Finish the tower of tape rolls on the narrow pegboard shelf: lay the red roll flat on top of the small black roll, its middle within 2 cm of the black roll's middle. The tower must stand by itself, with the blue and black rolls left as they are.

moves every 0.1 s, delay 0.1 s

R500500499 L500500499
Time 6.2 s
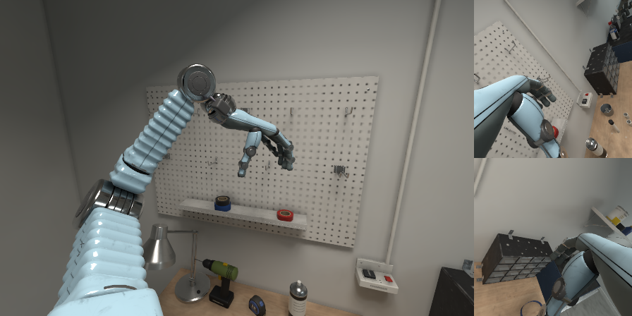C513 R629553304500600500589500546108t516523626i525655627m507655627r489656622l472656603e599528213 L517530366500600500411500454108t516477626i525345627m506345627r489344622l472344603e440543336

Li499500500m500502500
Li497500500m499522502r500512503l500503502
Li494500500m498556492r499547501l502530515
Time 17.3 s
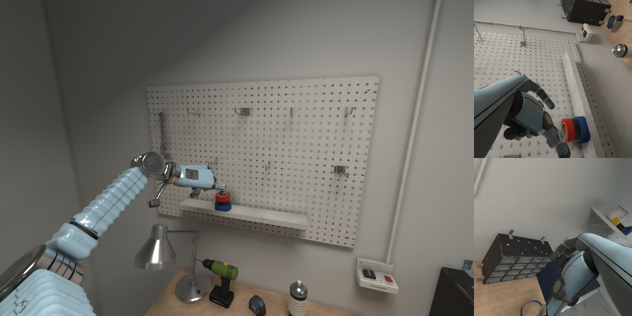C513 R629553304500600500589500546108t516523626i525655627m507655627r489656622l472656603e599528213 L473568415485570570402500479048t516461627i516361628m507431581r491437572l479440562e419566317

hold
hold
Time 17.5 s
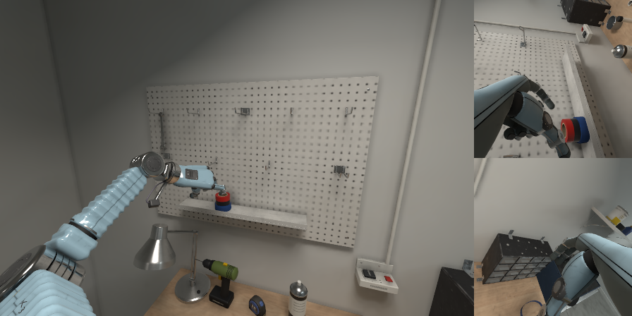C513 R629553304500600500589500546108t516523626i525655627m507655627r489656622l472656603e599528213 L473568415485571569402500479048t516461627i516361628m507431581r491437572l479440562e419566317

hold
hold
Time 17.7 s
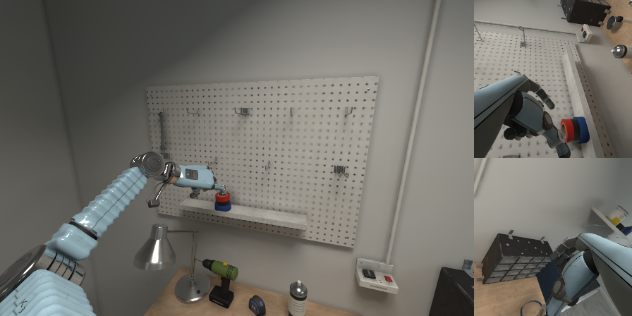C513 R629553304500600500589500546108t516523626i525655627m507655627r489656622l472656603e599528213 L473568415485571569402500479048t516461627i516361628m507431581r491437572l479440562e419566317

hold
hold
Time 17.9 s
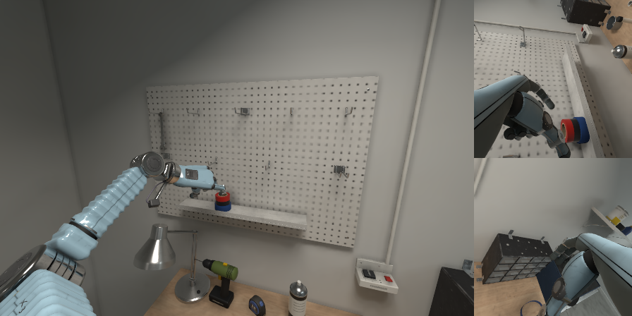C513 R629553304500600500589500546108t516523626i525655627m507655627r489656622l472656603e599528213 L473568415485571569402500480048t516461627i516361628m507431581r491437572l479440562e419566317

hold
hold
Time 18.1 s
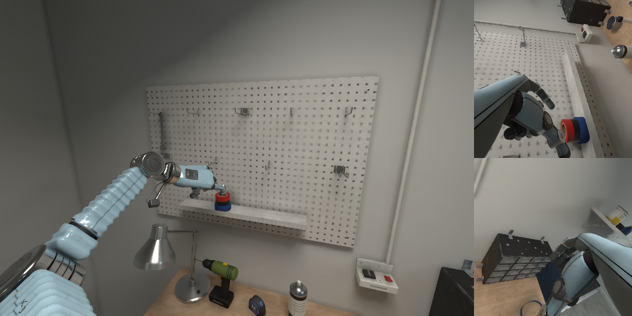C513 R629553304500600500589500546108t516523626i525655627m507655627r489656622l472656603e599528213 L473568415485571569402500480048t516461627i516361628m507431581r491437572l479440562e419566317

hold
hold
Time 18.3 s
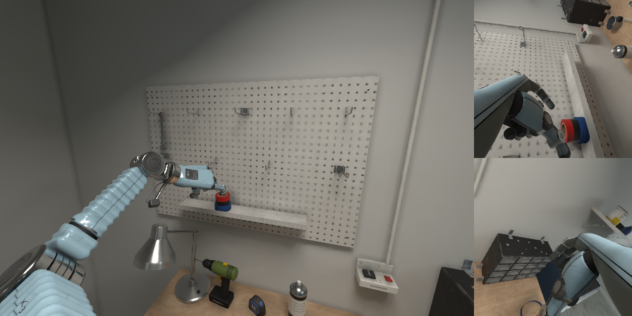C513 R629553304500600500589500546108t516523626i525655627m507655627r489656622l472656603e599528213 L473568415485571569402500480048t516461627i516361628m507431581r491437572l479440562e419566317

done
